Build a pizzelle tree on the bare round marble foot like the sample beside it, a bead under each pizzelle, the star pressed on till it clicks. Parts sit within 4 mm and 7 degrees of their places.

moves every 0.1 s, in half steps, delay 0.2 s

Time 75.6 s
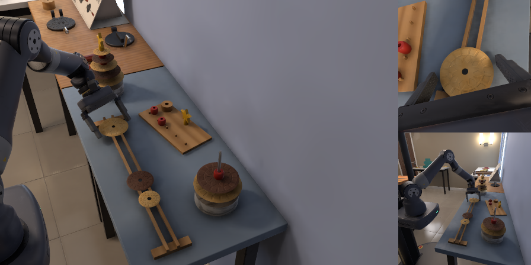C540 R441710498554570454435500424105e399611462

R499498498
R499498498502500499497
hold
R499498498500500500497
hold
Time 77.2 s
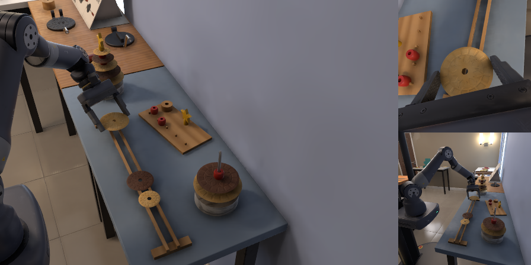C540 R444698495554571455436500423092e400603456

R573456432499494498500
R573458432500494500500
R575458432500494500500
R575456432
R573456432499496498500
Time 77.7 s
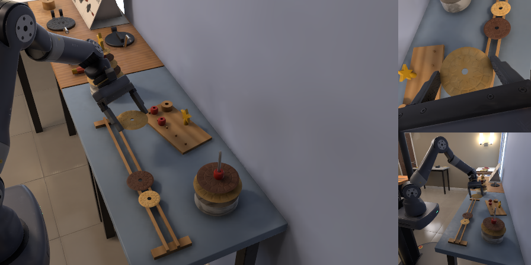C540 R464686477556571458440500420092e407590440

R573458432499494498500
R575458432500494500500
R573456432502494499500
R574456430501494497500
R572458431499494498500
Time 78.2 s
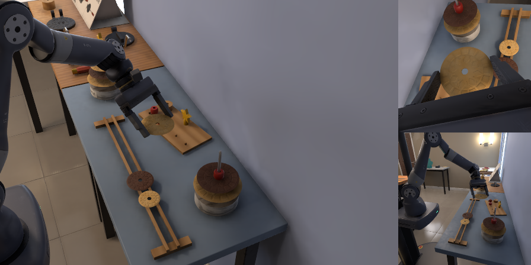C540 R486673457559571461445500416092e411583425

R571460433
R569464437500496500500
R556478448500496500500
R544492459499496498500
R532502470
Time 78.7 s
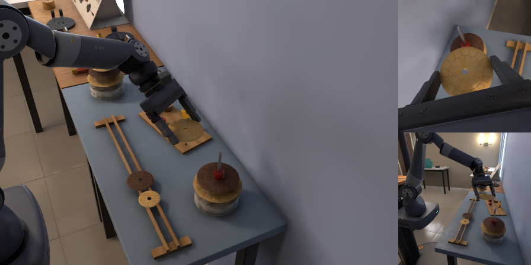C540 R503665442560571463448500414092e414580414

R524504476500498500500
R513502486
hold
R499500498
hold
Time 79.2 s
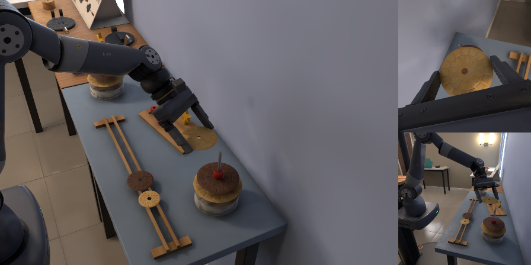C540 R508666438561571464450500414092e417580412

hold
hold
R497498499
hold
hold
R499500498
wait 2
R511498492
R526498482
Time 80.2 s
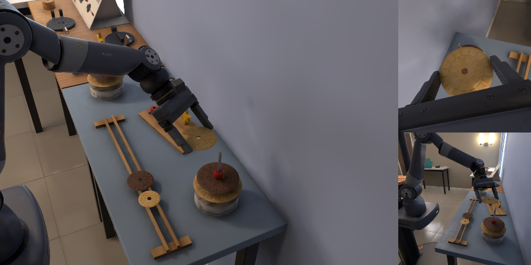C540 R508666438561571464450500414092e416580412

R542498473
R551498469
R546500471
R534502478
R519506485
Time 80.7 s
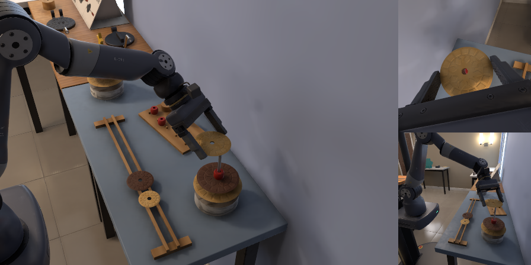C540 R519666431561571464450500414092e422582411

R510512493
R503514496
R499516498
R499524498
R497536499
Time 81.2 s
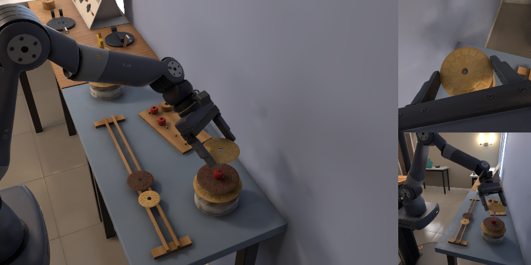C540 R522670430561571464450500414092e425583412

R497544499
R499546498
R499548498
R498546496
R499534498
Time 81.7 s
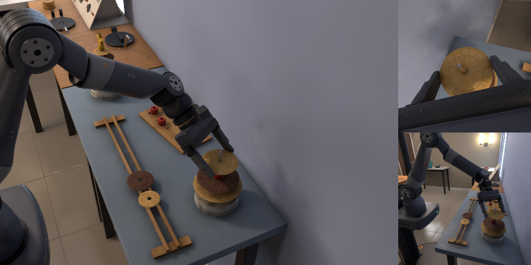C540 R522681430561571464449500414092e430587415

R499520498
hold
hold
hold
R499498498499500498516
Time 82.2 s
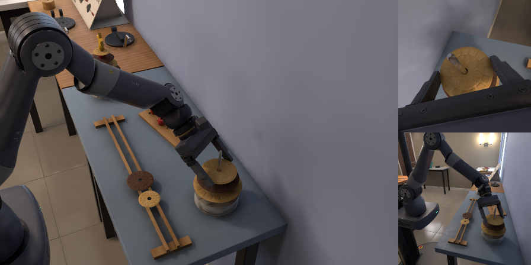C540 R522687430561571464450500414092e432589416

hold
hold
hold
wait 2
R494492501
R485480506
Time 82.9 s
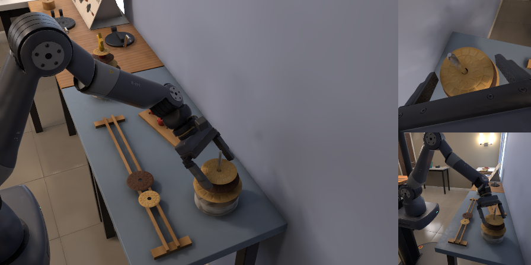C540 R522687430561570464450500414108e432589417

R467466519
R446456539
R438468559501500502460
R442494580501500502460
R448514590500500500460
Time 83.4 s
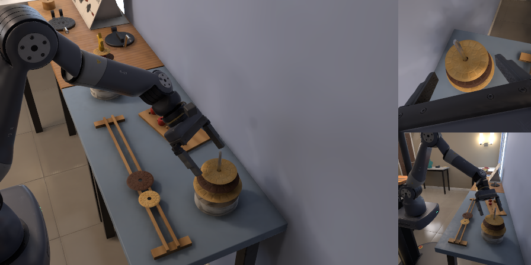C540 R512679438561571464450500414105e424585417

R452520593500500500460
R452522593502500499460
R453524595502500499460
R453522595501500502468
R453520592
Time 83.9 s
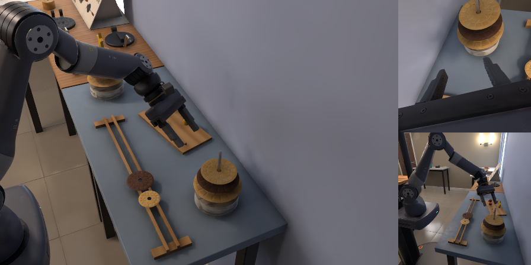C540 R498684464561570464449500414060e421590432

R453522592
R452522590
R452522593
R452520593
R456524588
